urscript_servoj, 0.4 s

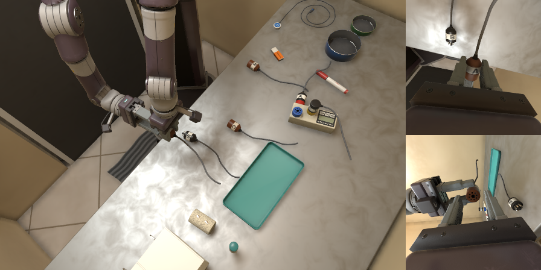R joints -3 80 39 57 -56 -85 -93, 515 19 147, 52 86 -5, 8 -11 -99, 48. L joints -13 69 -3 84 9 24 -115, 540 64 151, 8 -8 -99, 86 -50 11, 31. Torso joints 901. Camera 932 230 975, -42 -7 -91, 0 100 -8
servoj([-0.0509, 1.3938, 0.6729, 0.9867, -0.9827, -1.4751, -1.6267]) # right
rq_move(126) # right
servoj([-0.2295, 1.2038, -0.0448, 1.4681, 0.1507, 0.4151, -2.0020]) # left
rq_move(171) # left
set_torso([0.901])

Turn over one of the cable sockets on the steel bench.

servoj([0.0785, 1.3418, 0.7201, 1.0746, -1.1097, -1.5236, -1.6949]) # right
servoj([-0.2298, 1.2085, -0.0407, 1.4672, 0.1528, 0.3962, -2.0049]) # left
rq_move(255) # left
set_torso([0.898])
